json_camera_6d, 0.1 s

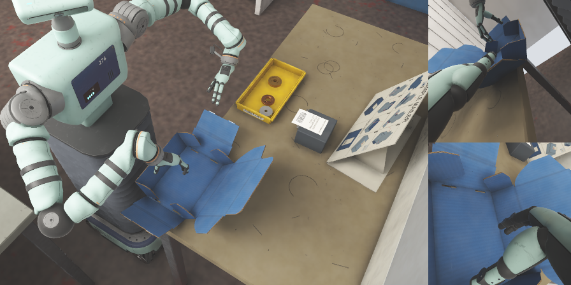R -144 92 1214, -13 57 81, 98 -5 19, 78, tips 13 -5 105, 18 85 105, 3 86 105. L 21 -183 1423, -10 74 66, 22 -63 74, 24, tips 47 -87 63, 22 -118 84, 4 -129 85. Base. Camera 2063, 0 -56 -83
{"right": {"position": [-0.144, 0.092, 1.214], "rotation": [-0.149, -0.818, 0.555, 0.980, -0.047, 0.194], "gripper": 0.078, "thumb": [0.013, -0.005, 0.105], "index": [0.018, 0.085, 0.105], "middle": [0.003, 0.086, 0.105]}, "left": {"position": [0.021, -0.183, 1.423], "rotation": [-0.970, -0.218, 0.105, 0.223, -0.635, 0.740], "gripper": 0.024, "thumb": [0.047, -0.087, 0.063], "index": [0.022, -0.118, 0.084], "middle": [0.004, -0.129, 0.085]}, "base": [0.000, 0.000, 0.000]}

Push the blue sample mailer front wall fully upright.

{"right": {"position": [-0.158, 0.083, 1.216], "rotation": [-0.009, -0.829, 0.559, 0.984, 0.091, 0.150], "gripper": 0.070, "thumb": [0.013, 0.001, 0.105], "index": [0.018, 0.079, 0.106], "middle": [0.003, 0.083, 0.105]}, "left": {"position": [0.015, -0.169, 1.388], "rotation": [-0.955, -0.195, 0.224, 0.296, -0.667, 0.683], "gripper": 0.024, "thumb": [0.047, -0.087, 0.063], "index": [0.022, -0.120, 0.081], "middle": [0.005, -0.130, 0.085]}, "base": [0.000, 0.000, 0.000]}
